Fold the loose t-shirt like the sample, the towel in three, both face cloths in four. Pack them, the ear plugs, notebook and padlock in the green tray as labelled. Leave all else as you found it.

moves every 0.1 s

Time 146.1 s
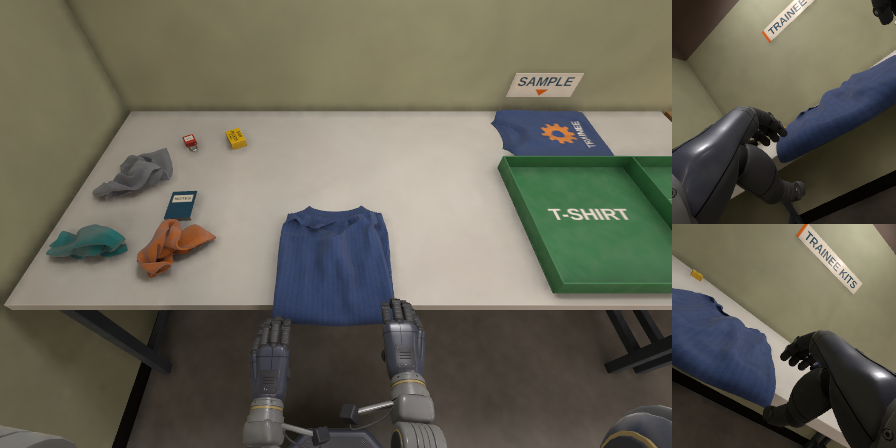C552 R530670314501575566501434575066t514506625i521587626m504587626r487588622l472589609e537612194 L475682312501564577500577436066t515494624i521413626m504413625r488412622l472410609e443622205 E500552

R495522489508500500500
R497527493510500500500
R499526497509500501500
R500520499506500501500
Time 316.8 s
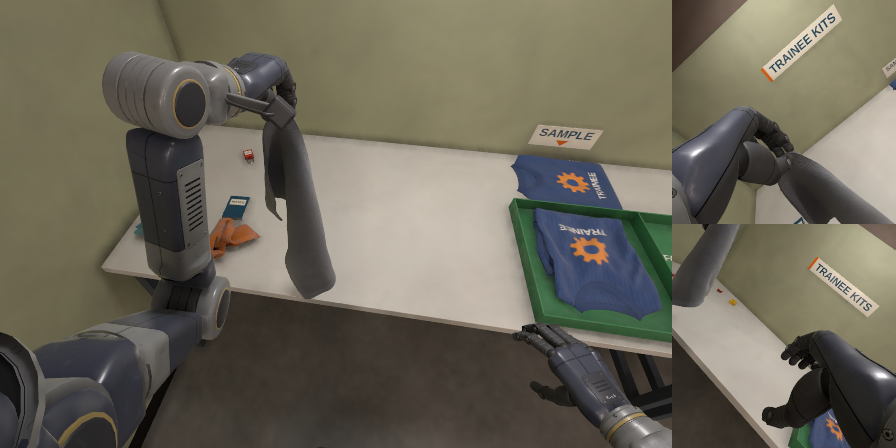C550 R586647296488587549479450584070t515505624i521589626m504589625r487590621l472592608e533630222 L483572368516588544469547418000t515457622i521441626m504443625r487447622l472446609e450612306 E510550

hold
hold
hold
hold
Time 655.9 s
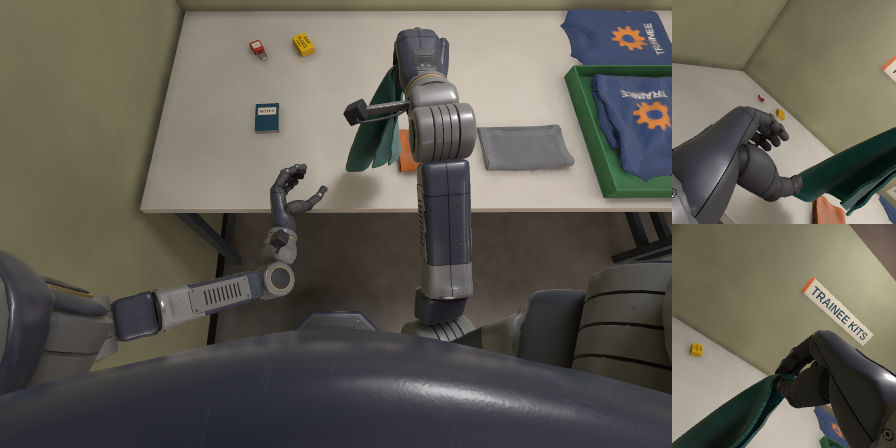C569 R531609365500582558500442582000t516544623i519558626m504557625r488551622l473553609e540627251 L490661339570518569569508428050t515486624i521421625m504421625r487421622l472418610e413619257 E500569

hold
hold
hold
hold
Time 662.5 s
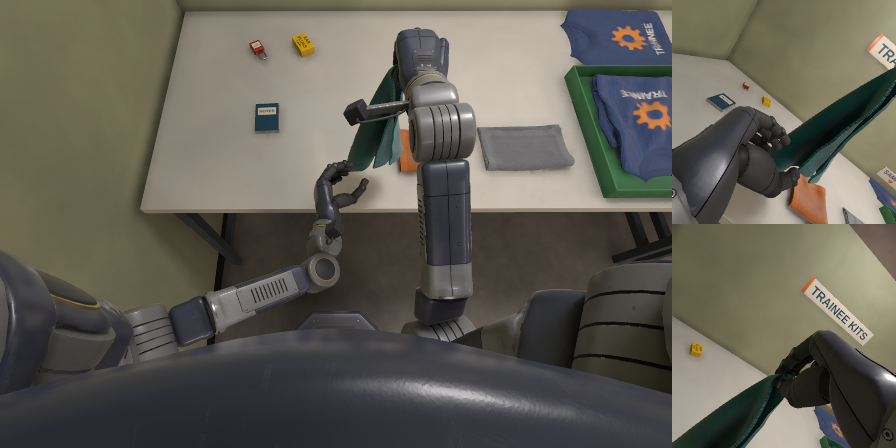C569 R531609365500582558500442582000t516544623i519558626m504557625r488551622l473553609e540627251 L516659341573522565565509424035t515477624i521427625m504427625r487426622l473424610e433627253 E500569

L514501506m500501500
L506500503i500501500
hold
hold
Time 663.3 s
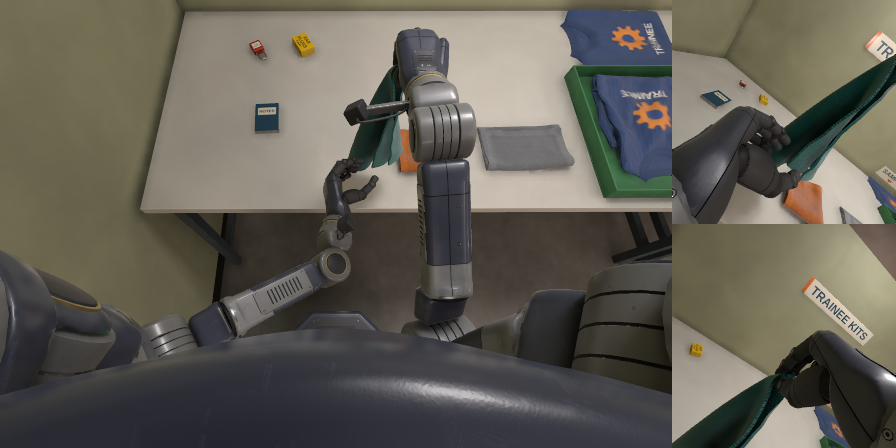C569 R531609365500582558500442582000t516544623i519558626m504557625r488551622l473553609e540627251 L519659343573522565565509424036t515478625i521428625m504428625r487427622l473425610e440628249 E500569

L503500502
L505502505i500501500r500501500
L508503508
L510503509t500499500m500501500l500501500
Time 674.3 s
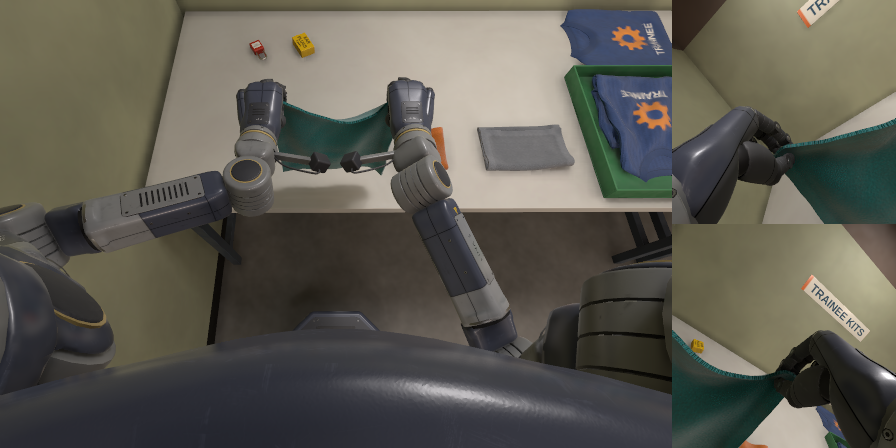C569 R531628361501577564501436577000t516544623i519558626m504557625r488551622l473553609e565628241 L476628362501577564500564423000t517456622i523442626m504445625r487448622l473447609e401600282 E500569

hold
hold
hold
hold
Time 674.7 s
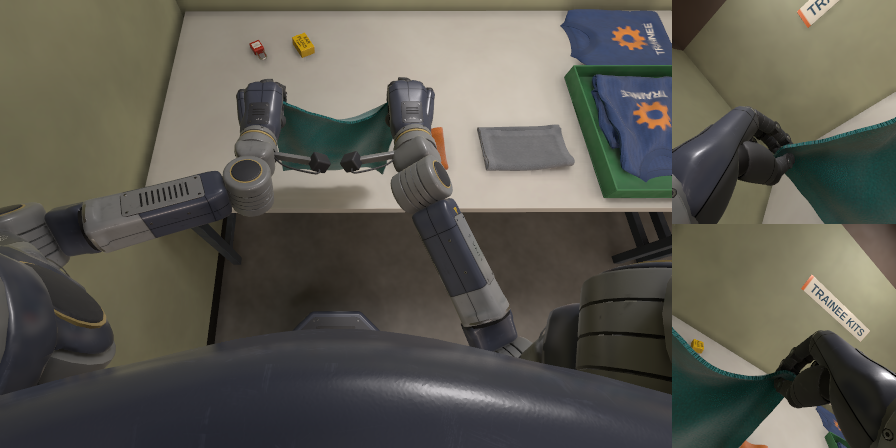C569 R531628361501577564501436577000t516544623i519558626m504557625r488551622l473553609e565628241 L476628362501577564500564423000t517456622i523442626m504445624r487448622l473447609e401600282 E500569

hold
hold
hold
hold
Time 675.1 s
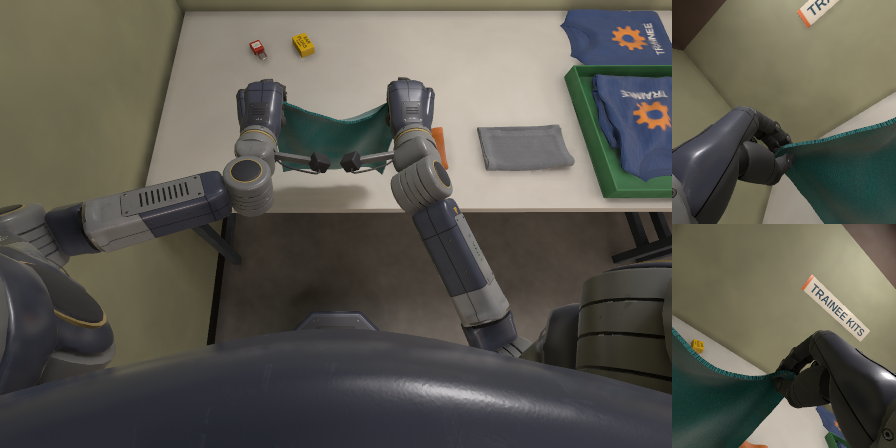C569 R531628361501577564501436577000t516544623i519558626m504557625r488551622l473553609e565628241 L476628362501577564500564423000t517456622i523442626m504445624r487448622l473447609e401600282 E500569

hold
hold
hold
hold
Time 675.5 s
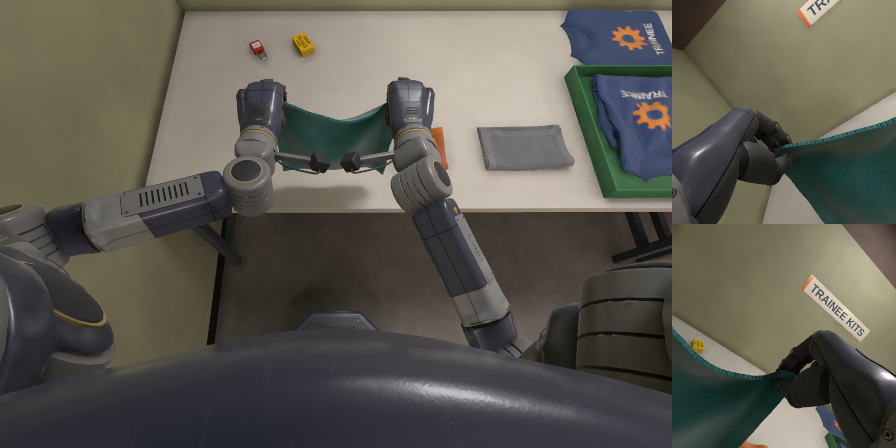C569 R531628361501577564501436577000t516544623i519558626m504557625r488551622l473553609e565628241 L476628362501577564500564423000t517456622i523442626m504445624r487448622l473447609e401600282 E500569

hold
hold
hold
hold
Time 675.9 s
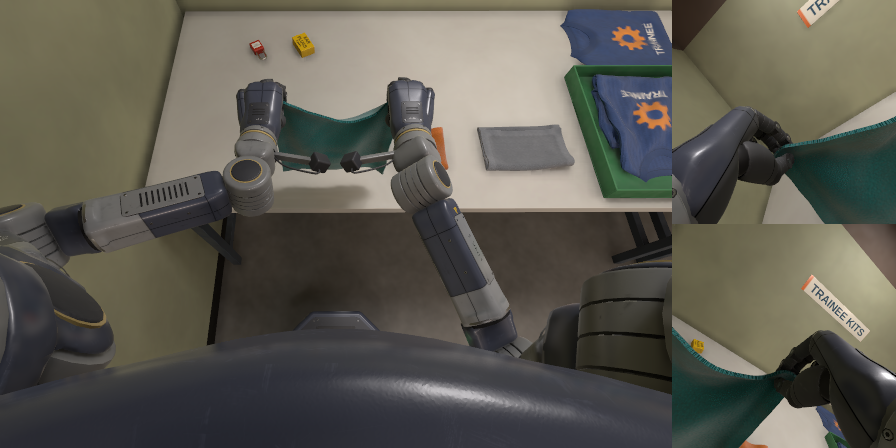C569 R531628361501577564501436577000t516544623i519558626m504557625r488551622l473553609e565628241 L476628362501577564500564423000t516456622i523442626m504445624r487448622l473447609e401600282 E500569

hold
hold
R501499498 L500498498
R501498497 L499497497
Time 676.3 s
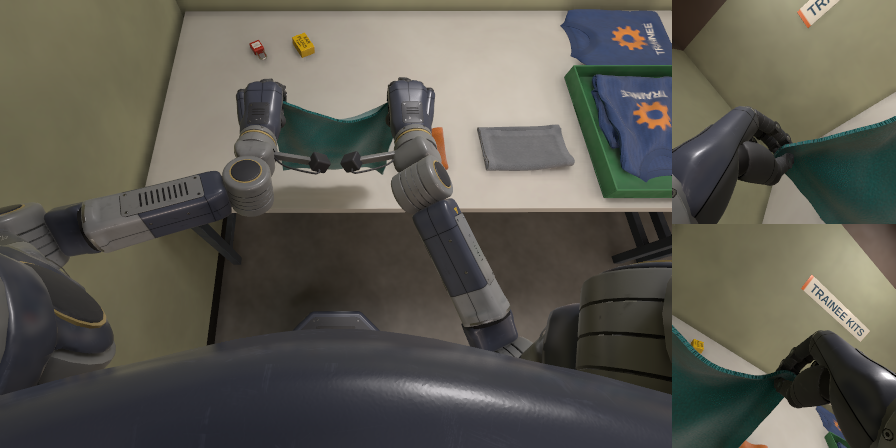C569 R531628361501577564501436577000t516544623i519558626m504557625r488551622l473553609e565628240 L476628361501577564500564423000t516456622i523442626m504445624r487448622l473447609e401600282 E500569

R502497496 L498496496500500501500
R502496495 L497496496
R503496494500499500500 L497496495
R503496495 L498495495
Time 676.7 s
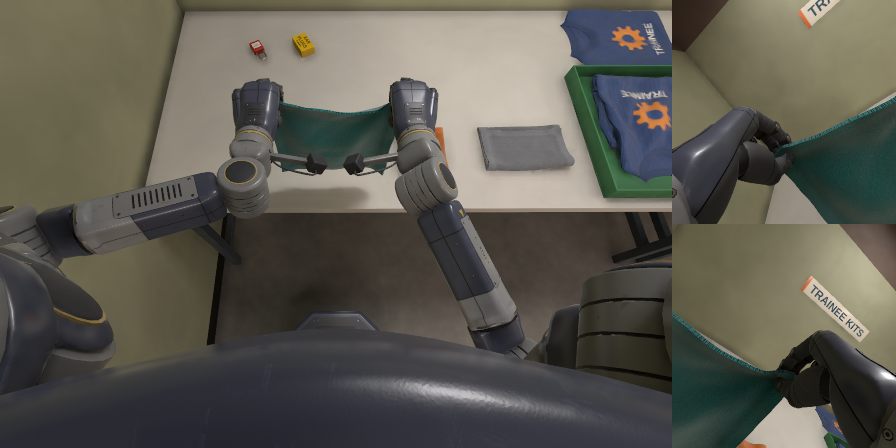C569 R532626359500577564500436577000t516544623i519558626m504557625r488551622l473553609e567628240 L475627360500577564500564423000t516456622i523442626m504445624r487448622l473447609e400599281 E500569

R502497496 L498496496
R502498497e505499501 L498497497
hold
R501499498
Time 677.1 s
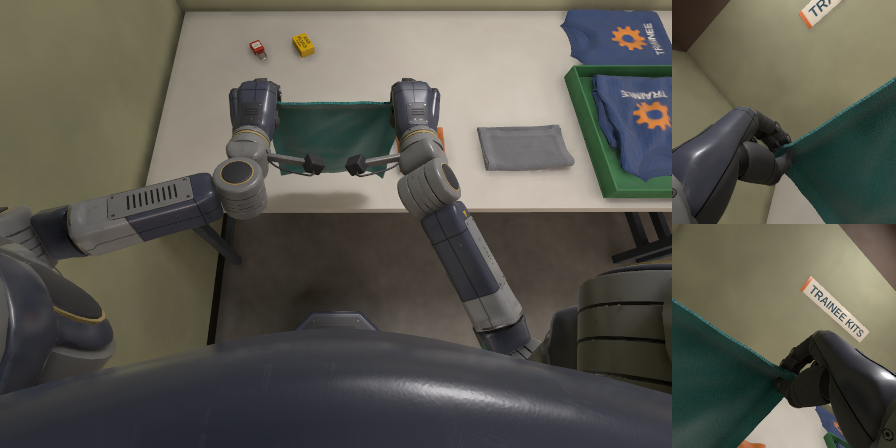C569 R532626359500577564500436577000t516544623i519558626m504557625r488551622l473553609e569627240 L474626359500577564500564423000t516456622i523442626m504445624r487448622l473447609e399598281 E500569

hold
hold
R500499499
R500501499 L500501498
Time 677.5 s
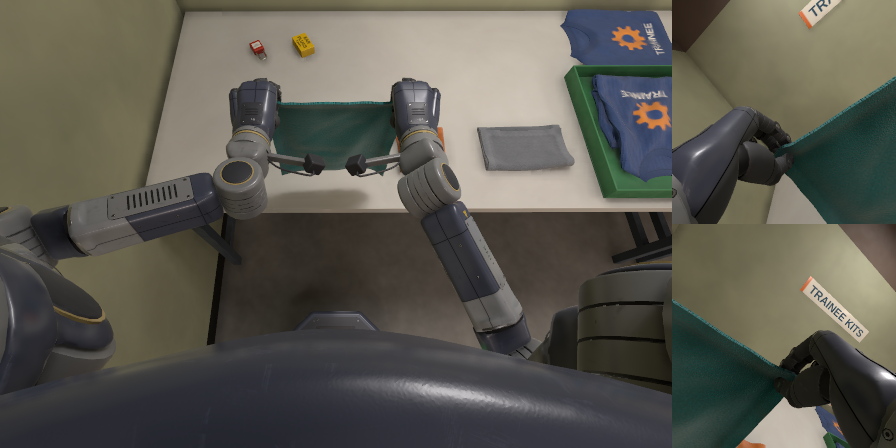C569 R532626359500577564500436577000t516544623i519558626m504557625r488551622l473553609e569627240 L474626359500577564500564423000t516456622i523442626m504445624r487448622l473447609e399598281 E500569

R500507499e499508500 L500506498e500507500
R501515499e499517500 L500515499e500516501
R501521499e500521500 L501521499e500521501
R500523499e501520499 L501523499e501522500
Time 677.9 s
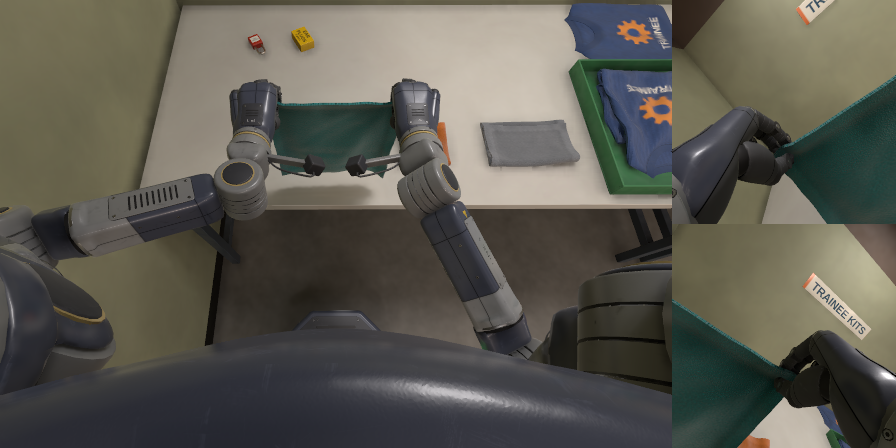C569 R532627359500577564500436577000t516544623i519558626m504557625r488551622l473553609e569626240 L474627359500577564500564423000t516456622i523442626m504445624r487448622l473447609e399597281 E500569

R500523498e501519499 L500522499e500521499
R501519498e499520500 L500519499e500519500
R500513498e496520501 L500513499e499517502
Re496512501 Le499509502
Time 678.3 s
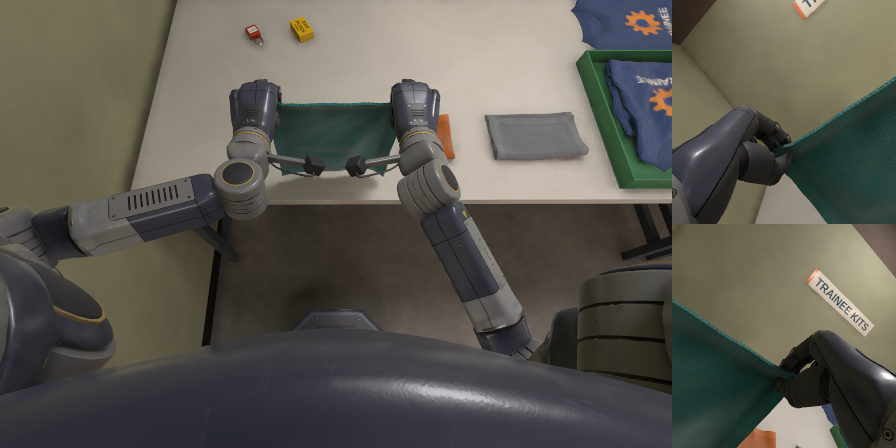C569 R532626359500577564500436577000t516544623i519558626m504557625r488551622l473553609e569626240 L474626359500577564500564423000t516456622i523442626m504445624r487448622l473447609e399597281 E500569

hold
R501499499
hold
hold
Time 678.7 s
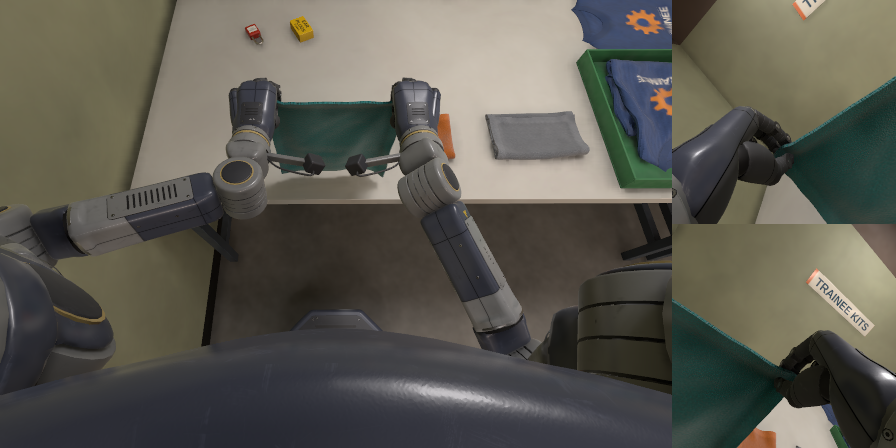C569 R532626359500577564500436577000t516544623i519558626m504557625r488551622l473553609e569627240 L474626359500577564500564423000t516456622i523442626m504445624r487448622l473447609e399598281 E500569

hold
hold
hold
hold
hold
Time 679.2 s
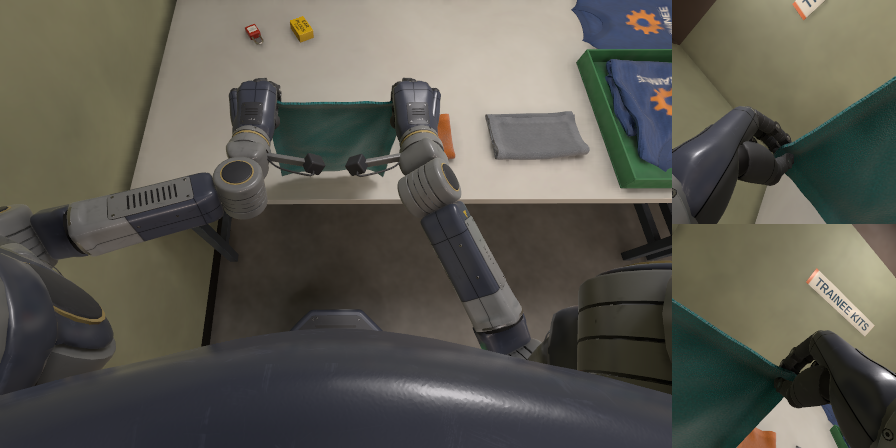C569 R532626359500577564500436577000t516544623i519558626m504557625r488551622l473553609e569627240 L474626359500577564500564423000t516456622i523442626m504445624r487448622l473447609e399598281 E500569

hold
hold
hold
hold
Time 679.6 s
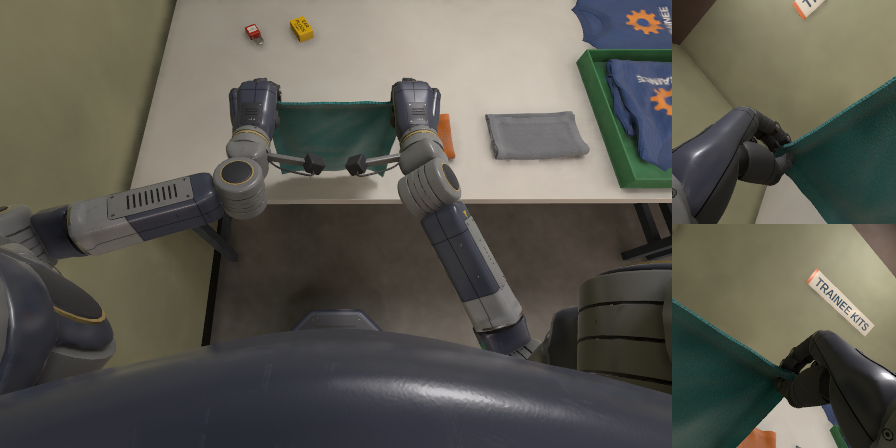C569 R532626359500577564500436577000t516544623i519558626m504557625r488551622l473553609e569627240 L474626359500577564500564423000t516456622i523442626m504445624r487448622l473447609e399598281 E500569

R500503501 L501503500
R500507503 L501507502
R500510505 L501510505
R500513507501500500500 L501513507501501501500
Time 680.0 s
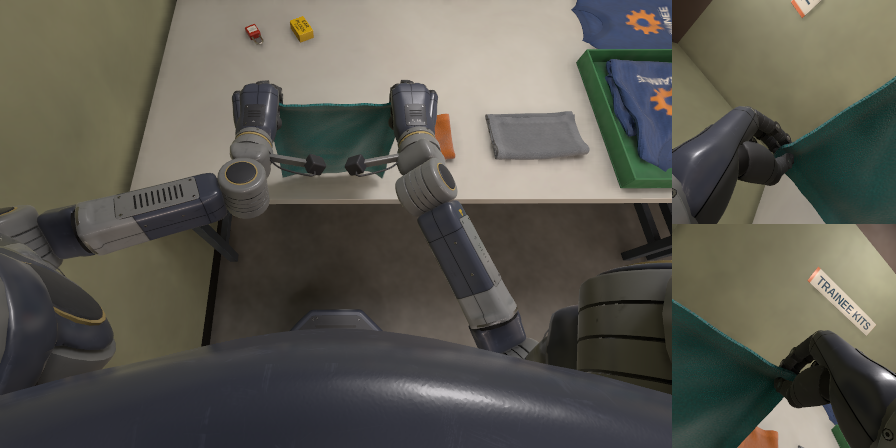C569 R532629361500577564500436577000t516544623i519558626m504557625r488551622l473553609e568627240 L474629361500577564500564423000t516456622i523442626m504445624r487448622l473447609e400599281 E500569

R500514508 L501514508
R500513509 L501513508t502479490
R501512509 L501511509
R501511510 L501511510
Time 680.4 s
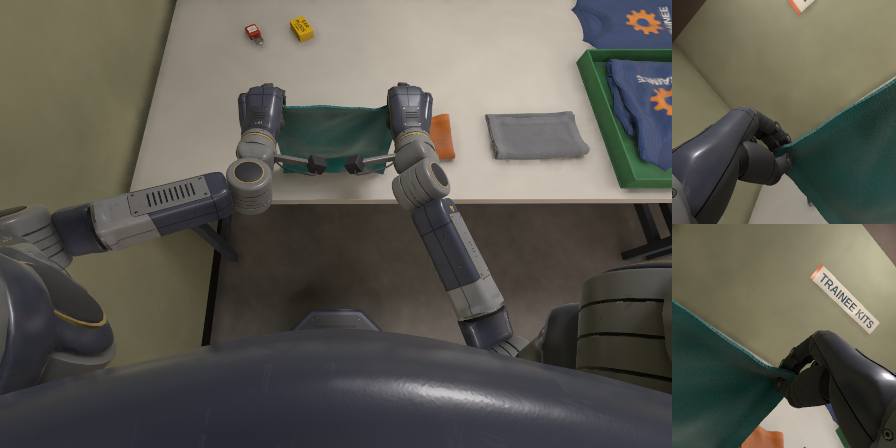C569 R532635365500576565500435576000t516544623i519558626m504557625r488551622l473553609e564628241 L475635366500576565499565424000t516456622i523442626m504445624r487448622l473447609e402600282 E500569

R500510511 L500511511
R500510512500501500500 L500510512
R500510513 L500509513
R500509513 L500509513
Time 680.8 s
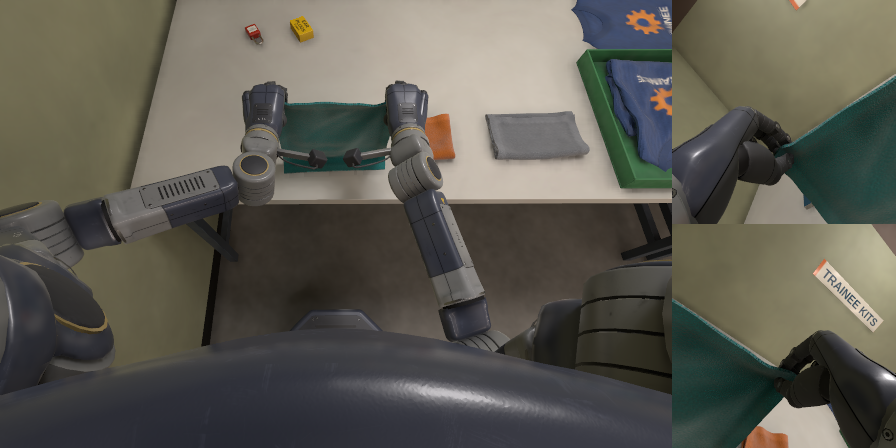C569 R532640372501576564501436576000t516544623i519558626m504557625r488551622l473553609e555629243 L474640372500576565499565424000t516456622i523442626m504444625r487448622l473447609e404601284 E500569

R500508513 L501508513
R501508513 L501508514
R501509514 L500509514
R501509514 L500509513e507498510
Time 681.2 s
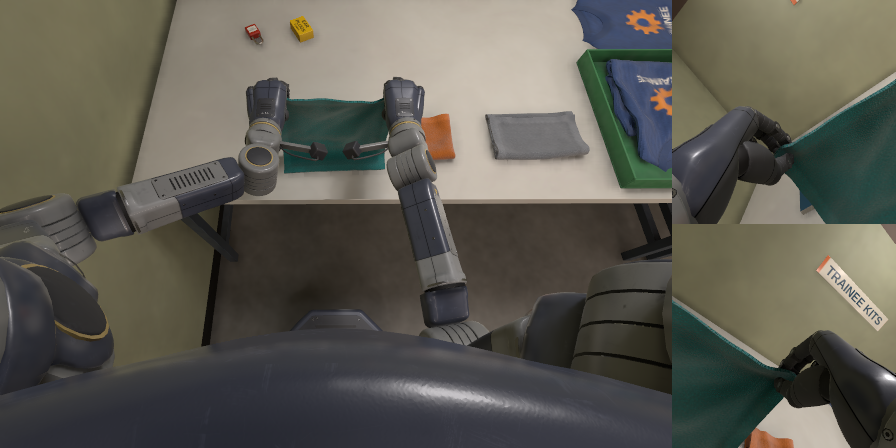C569 R532644378501576564501436576000t516544623i519558626m504557625r488551622l473553609e546628248 L475644378500576564499564424000t516456622i523442626m504444625r487448622l473447609e407602287 E500569

R500508513 L500508513
R500509513 L501508514
R500510513 L501510513
R501510512 L500510512
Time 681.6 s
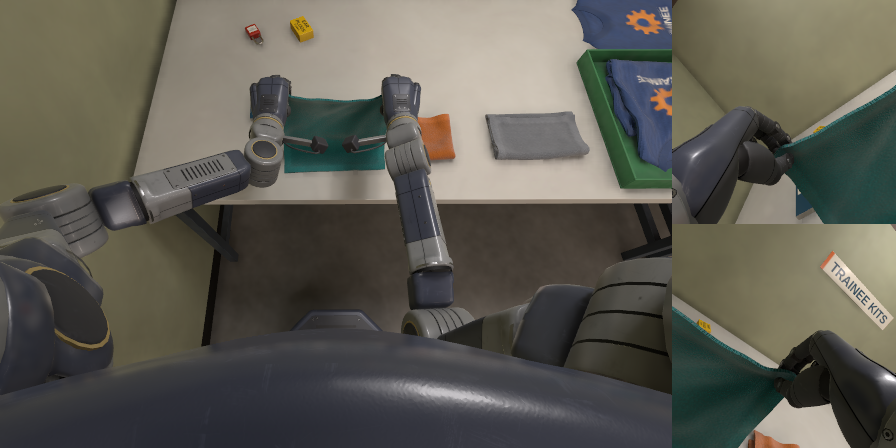C569 R532649385501576564501435576000t516544623i519558626m504557625r488551622l473553609e540627253 L475649385500576565499565424000t516456622i523442626m504444625r487448622l473447609e411602290 E500569

R501510511 L500510511
R500510511 L501510511
R500510512 L500510512
R501510512 L500510512
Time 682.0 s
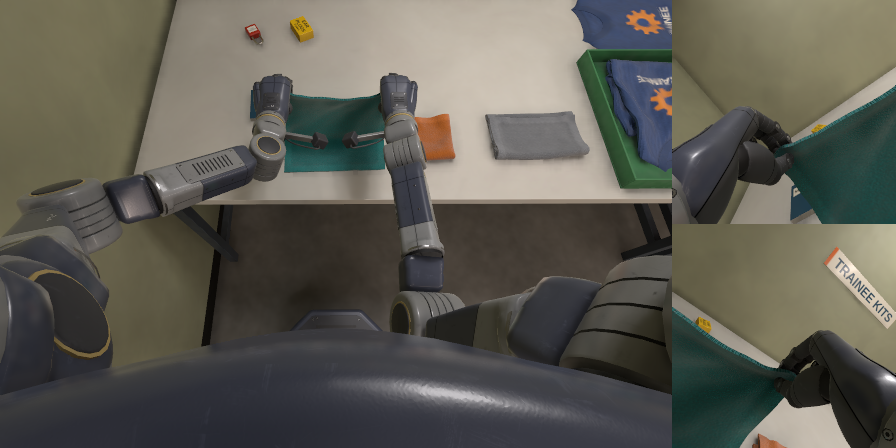C569 R532654390501576565501435576000t516544623i519558626m504557625r488551622l473553609e536626259 L475654390500576565499565424000t516456622i523442626m504444625r487448622l473447609e415603293 E500569

R501511512 L500510512
R500511511 L501511511
R500511511 L501511511
R500511511 L500511511e512498511
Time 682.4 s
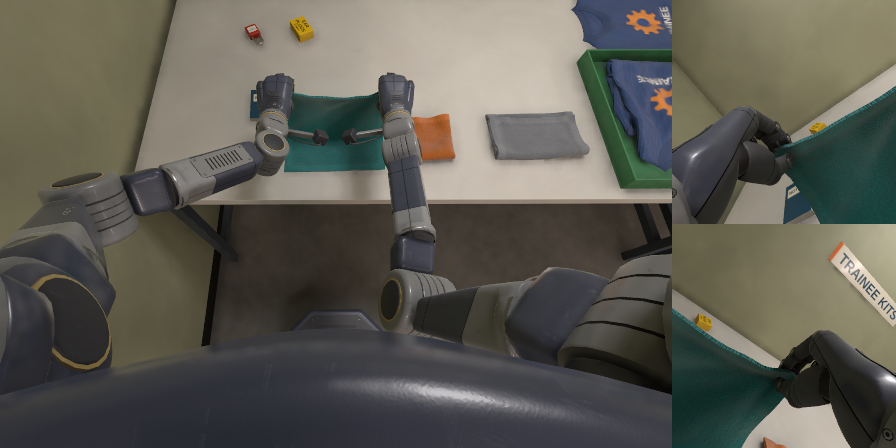C569 R532659396501576565501435576000t516544623i519558626m504557625r488551622l473553609e532623266 L475659396500576565499565424000t516456622i523442626m504444625r487448622l473447609e420604296 E500569

R501511511 L500511511500500500500
R501511511 L500511511
R501511510 L501511510
R501512510 L501511510
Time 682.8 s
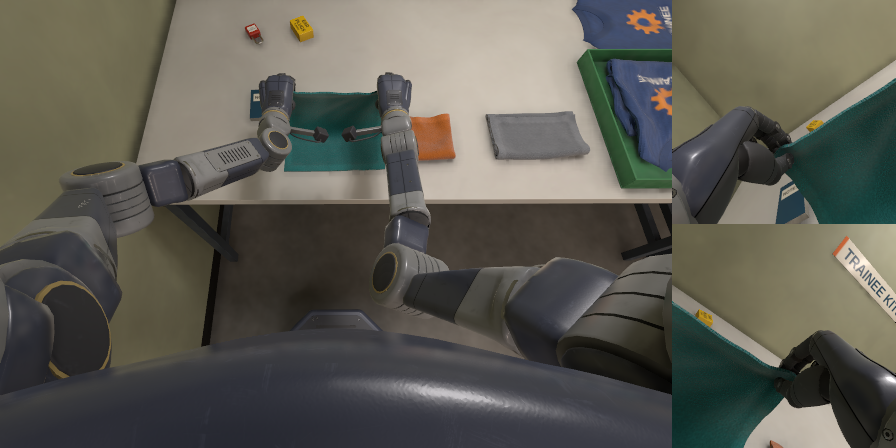C569 R533664401501576565501435576000t516544623i519558626m504557625r488551622l473553609e529619273 L475664401500576564499564424000t516456622i523442626m504444625r487448622l473447609e425603299 E500569

R500512510 L500512510
R500512510 L500512509
R500512509 L501512509
R501512509 L500512509
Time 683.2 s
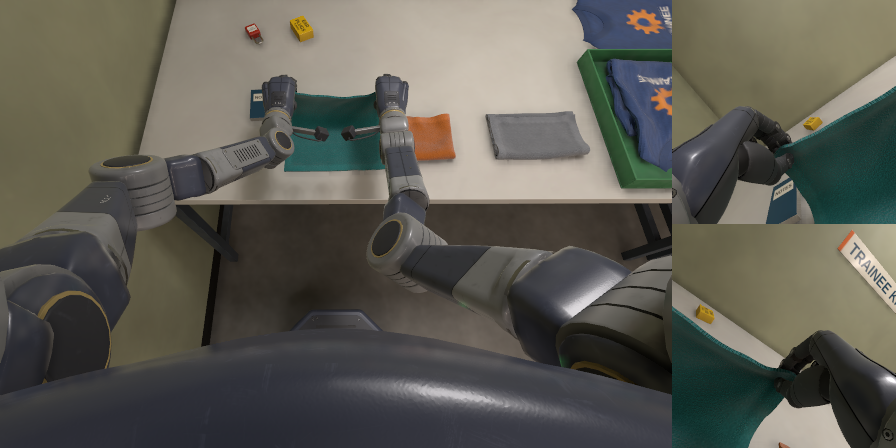C569 R533670406501576565501435576000t516544623i519558626m504557625r488551622l473553609e529615282 L475670406500576564499564424000t516456622i523442626m504444625r487448622l473447609e433603302 E500569

R501509507 L500509507
R500506504 L500506504
R500503501 L500502501
hold
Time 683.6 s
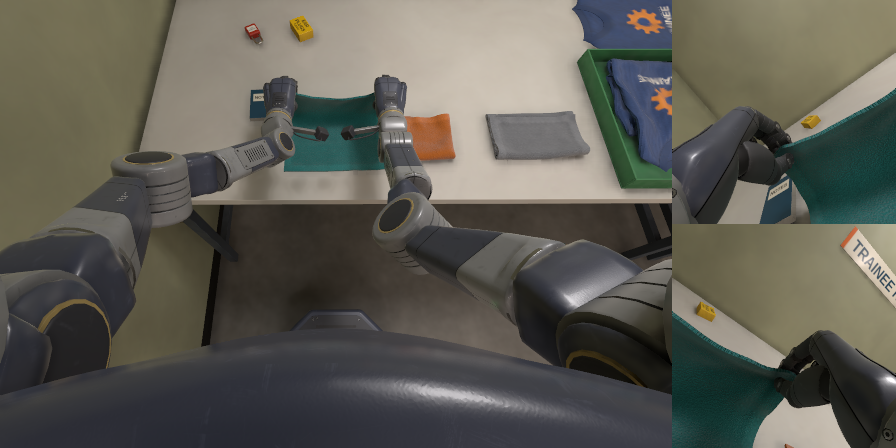C569 R533673408501576565501435576000t516544623i519558626m504557625r488551622l473553609e531612289 L475673408500576564499564424000t516456622i523442626m504444625r487448622l473447609e439603303 E500569

hold
hold
hold
hold
L501498499
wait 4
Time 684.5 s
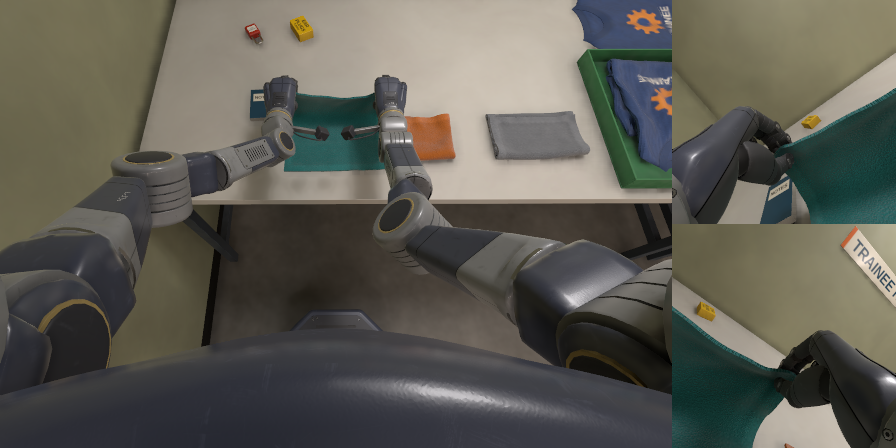C569 R533673408501576565501435576000t516544623i519558626m504557625r488551622l473553609e531612289 L475673408500576565499565424000t516456622i523442626m504444625r487448622l473447609e440603304 E500569

R500498496 L500498495
R500498493500499500500 L500498492
R500498489 L500498487e491500497
R500498486 L500498484500500499500
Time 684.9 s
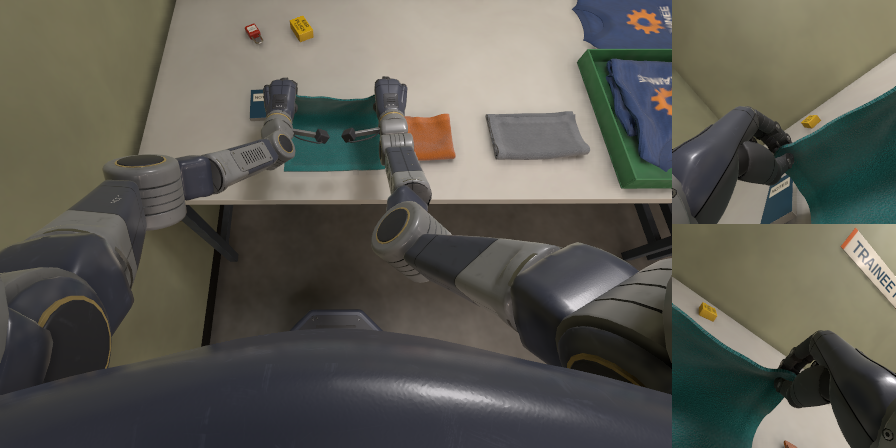C569 R532673406500576564500436576000t516544623i519558626m504557625r488551622l473553609e530614285 L475673405500576565499565424000t516456622i523442626m504444625r487448622l473447609e436604302 E500569

R500499484 L500499483
R500499484 L500500484
R501498484 L500500484
R501499483 L500499484
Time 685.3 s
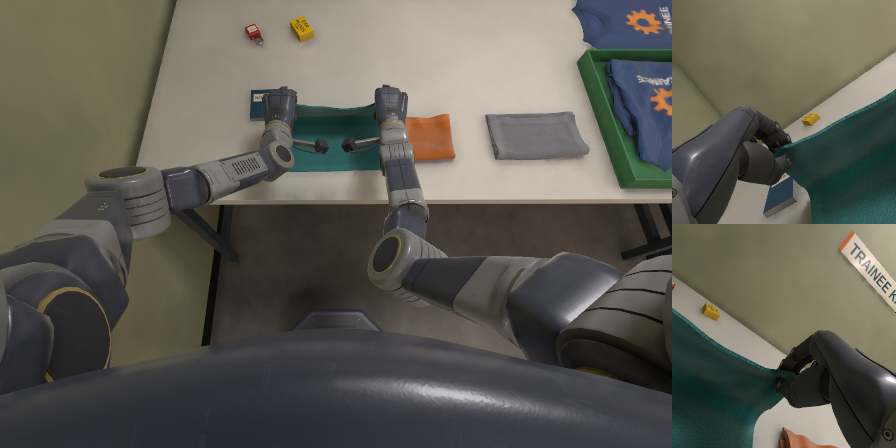C569 R532673399500576564500436576000t516544623i519558626m504557625r488551622l473553609e529618277 L475673399501576564499564424000t516456622i523442626m504444625r487448622l473447609e430606299 E500569

R501501483 L501500484
R501502484 L501501484
R501502485 L500502484
R501503485 L500504484e495503495
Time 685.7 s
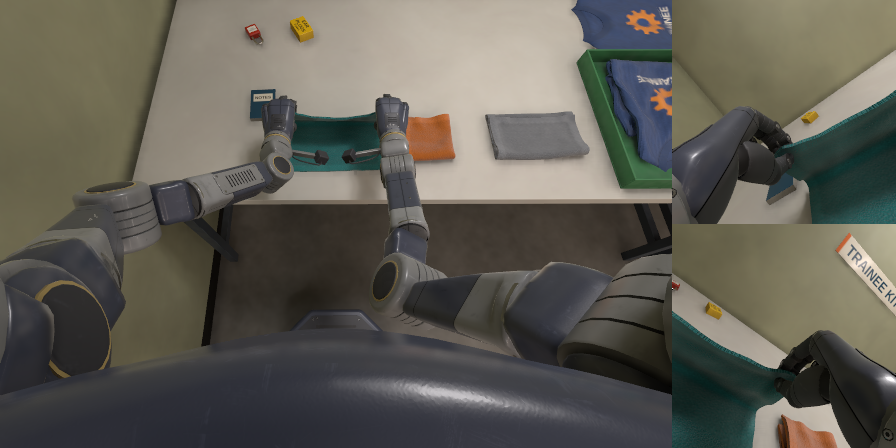C569 R532674393500576565500435576000t516544623i519558626m504557625r488551622l473553609e529621269 L475674392501577564500564423000t516456622i523442626m504444625r487448622l473447609e426608294 E500569

R501505484 L500505485
R500506485 L500505486
R500506486 L501506486
R500507486 L501507486
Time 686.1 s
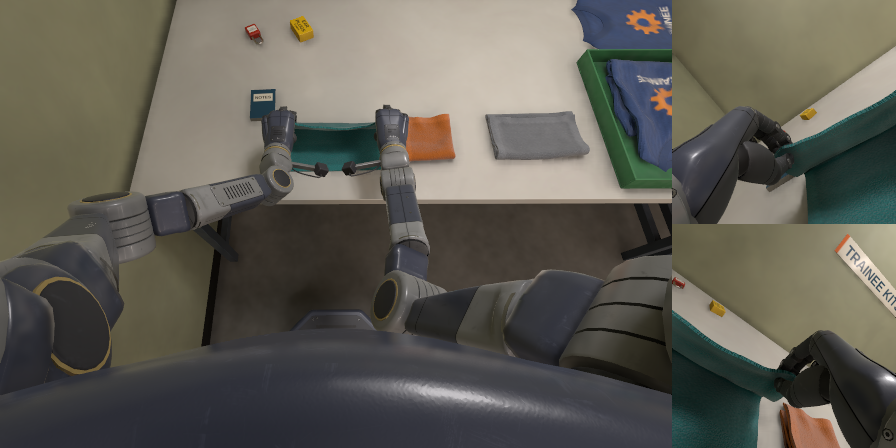C569 R532676387500576565500435576000t516544623i519558626m504557625r488551622l473553609e530623263 L475676386501576564499564424000t516456622i523442626m504444625r487448622l473447609e425610291 E500569

R501508487 L500508487
R501509488 L500509488
R500510488 L500509488
R500510488 L500510488e503503498
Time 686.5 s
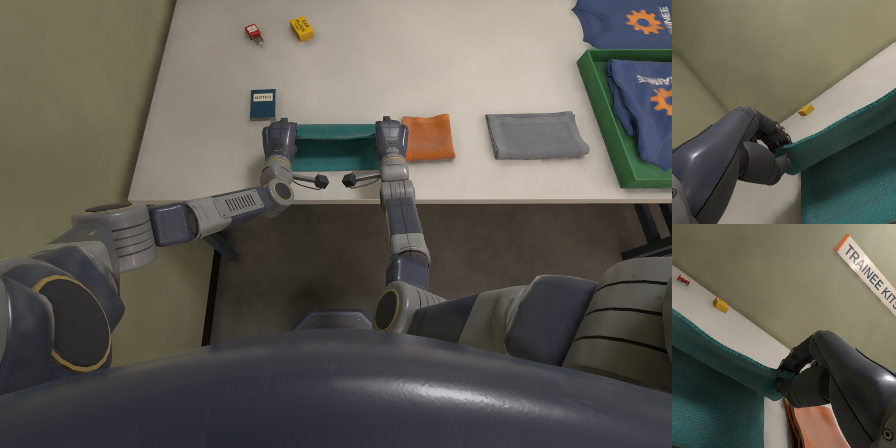C569 R533680382500576565500435576000t516544623i519558626m504557625r488551622l473553609e530624260 L475680381501576564499564424000t516456622i523442626m504444625r487448622l473447609e425612288 E500569

R500510488 L500511488e504502499
R501510488 L501510488
R500510488 L501509488
R500510488 L500510488
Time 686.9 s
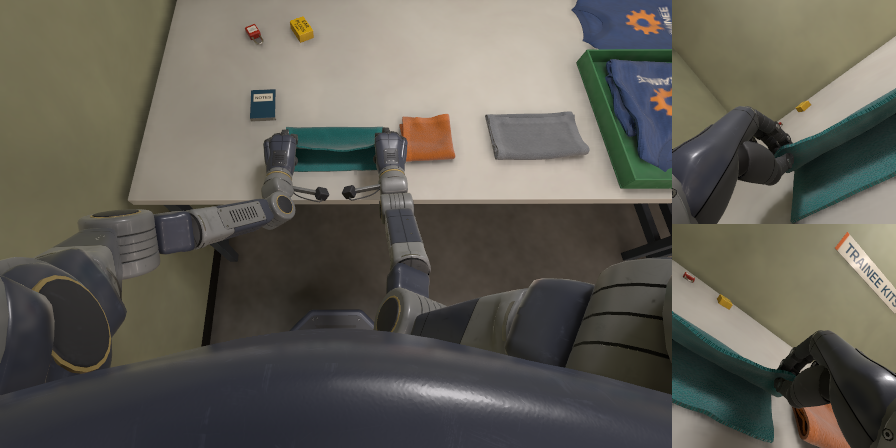C569 R532685377500576565500435576000t516544623i519558626m504557625r488551622l473553609e531624258 L475685376501576564499564424000t516456622i523442626m504444625r487448622l473447609e426614287 E500569

R500510488 L500510489
R500510489 L501509489
R501508491 L501508491
R501506493 L500506493
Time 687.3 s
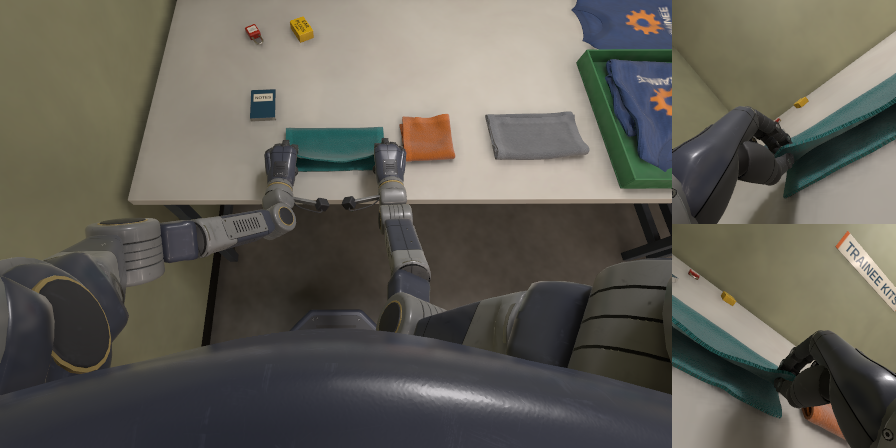C569 R532690373500576565500435576000t516544623i519558626m504557625r488551622l473553609e531625256 L475690372501576564499564424000t516456622i523442626m504444625r487448622l473447609e427616285 E500569

R500502496
R500500498
hold
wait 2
Rt502521490i501483493 Lt502480491i497515494
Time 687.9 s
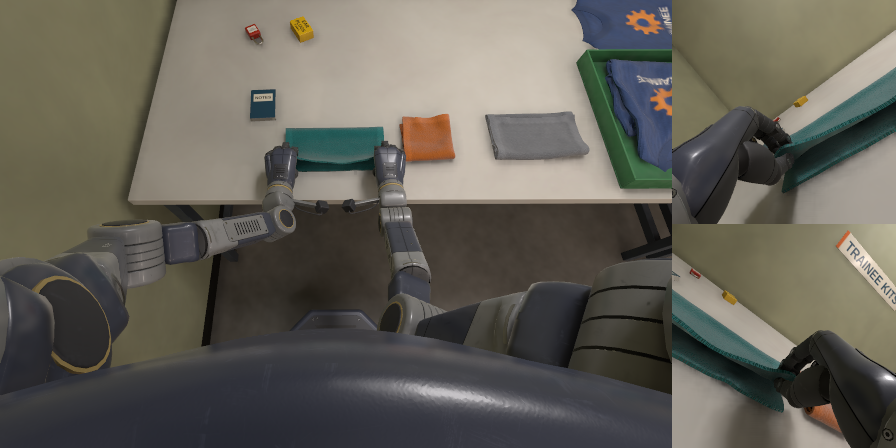C569 R532691372500576564500436576000t516544623i519558626m504557625r488551622l473553609e532625256 L475691371501577564499564423000t516456622i523442626m504444625r487448622l473447609e428616284 E500569

R500498499t501511495i501489496m500497498r500503500l500503500 L500498499500499500500t501490496i497509497m500502499r500497500l499497500
Rt500496500i501498499m500502500r500508500l499508500 Lt499504501i498501499m500497500r500492500l499492500
R500498499t498490501i500502499m500503500r500509500l500506500 Lt499510502i499498500m500496501r500492500l500492500
R501498499t498485502i500507500m500508501r500509500l499510500 Lt500515502i499494500m500492501r500491500l500493500
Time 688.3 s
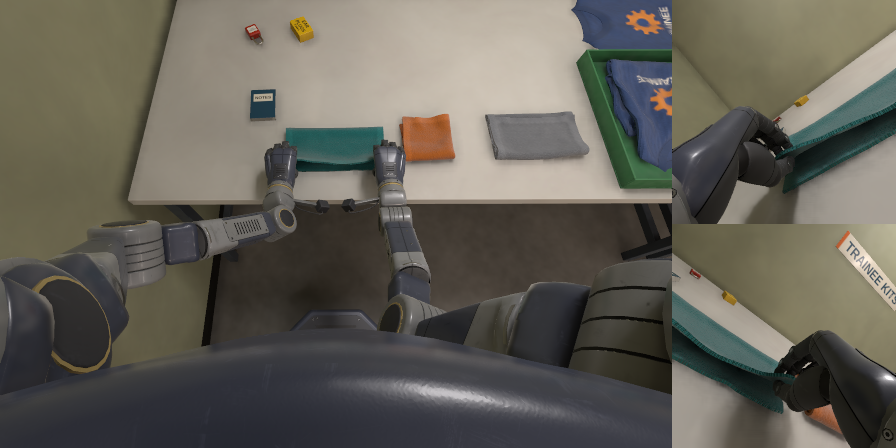C569 R532690372500576564500436576006t515538623i521558625m504559625r488559622l472560609e532625256 L474690371500577564500564423007t515462624i521441625m504441625r487441622l472439609e427616284 E500569

R501498499i500505500m500504501r500505500l500505500 L500498499500500501500t500511502i500496500m500496501r500496500l500496500
R500498499t500490501i500508500m500507500r500508500l500508500 Lt500510501i500493500m500493500r500492500l500492500
Rt500496500i500504500l501506500 L500498499t500505500
Rr500504500
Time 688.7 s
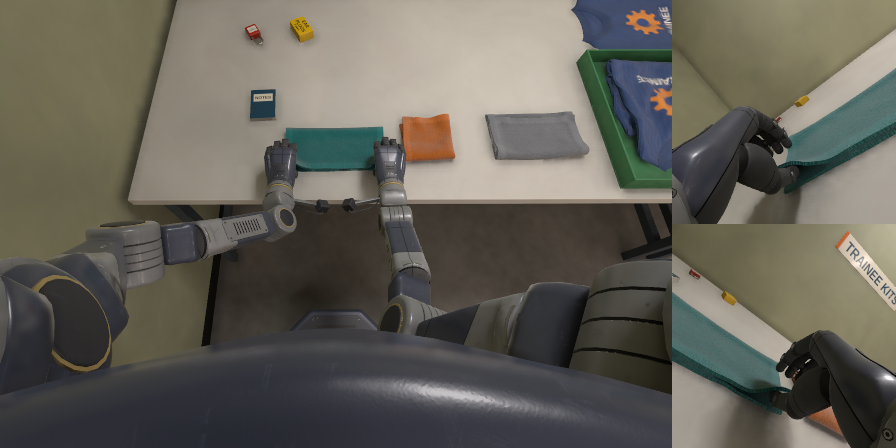C569 R532690372500576565500435576025t515527624i521567625m504567625r488568622l472569609e532625255 L474690371500577564500564423026t515474625i521433626m504433625r487433622l472431609e427616284 E500569

R500499499 Lr500499500
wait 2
R500498496499500501500 L501498496
R500498492t500499500i500501500r500501500 L501498493r500499500l500499500
R500497488500501500500 L500497489e493500497
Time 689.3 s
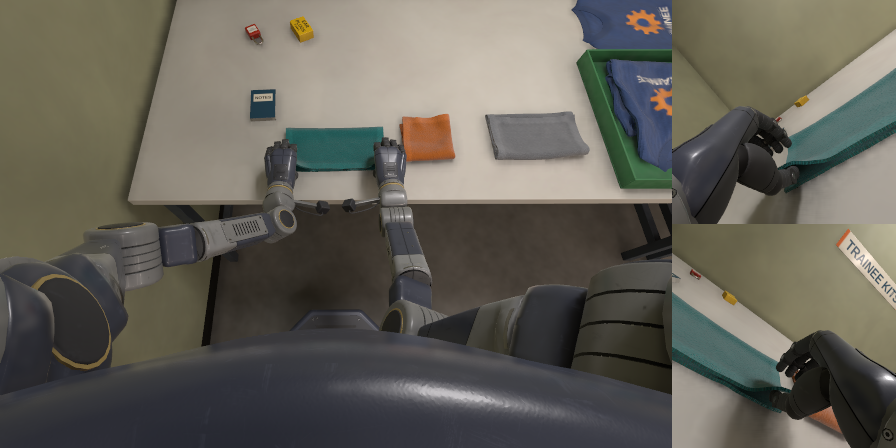C569 R532690370500577564501436577026t515527624i521567626m504568625r488568622l473570609e532625253 L474690370500577564499564423027t515474625i521432626m504432625r487432622l472430609e426616283 E500569

R500495485m500501500l500501500 L500495486500500499500i500499500m500499500e491499495
R500494485 L500494486
R500493486 L501493486
R500493488 L501493487
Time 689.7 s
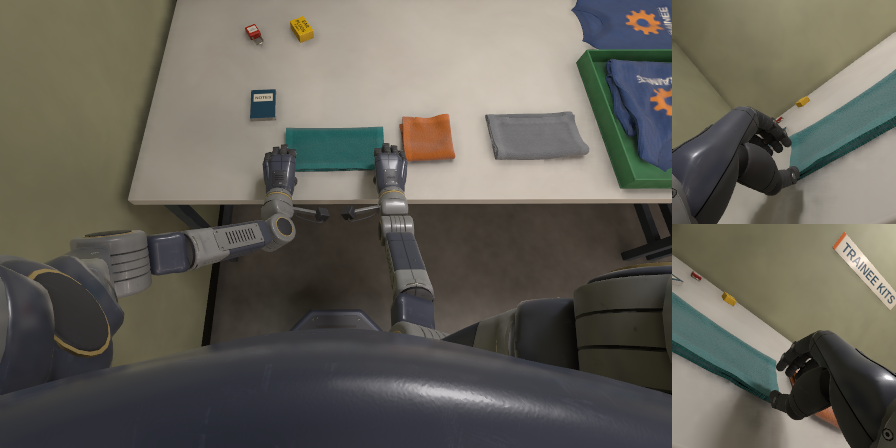C569 R532687365500577564501436577027t515526624i521568626m504568625r488569622l473571609e533625246 L475687364500577564500564423028t515474625i521432626m504432626r487431622l472430609e422616280 E500569

R501492489 L500492489
R501491489 L500491490
R501490489 L500490490
R500489489 L500488490
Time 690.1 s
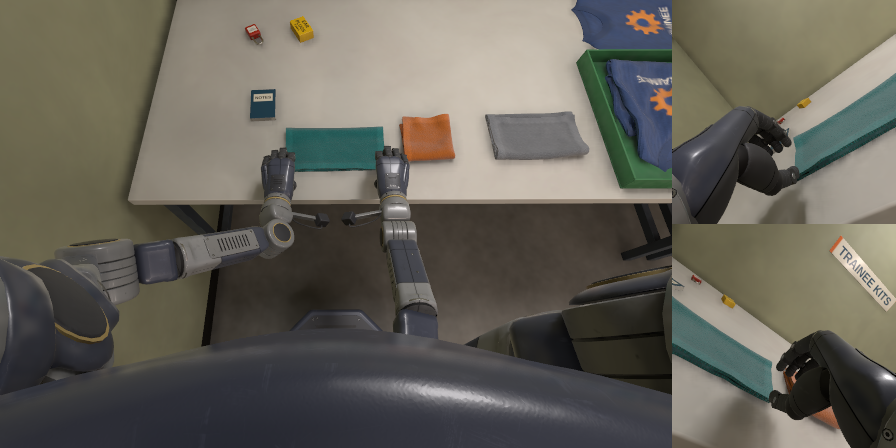C569 R532684360500577564501436577028t515526624i521568626m504568625r488569622l473571609e533625239 L474684360500577564500564423028t515474625i521432626m504431626r487431622l472430609e418616277 E500569

R500487490e491496488 L500487490
R500486491e481493491 L500487491
R500486492e478491494 L500487492
R500488494e482491496 L500488494
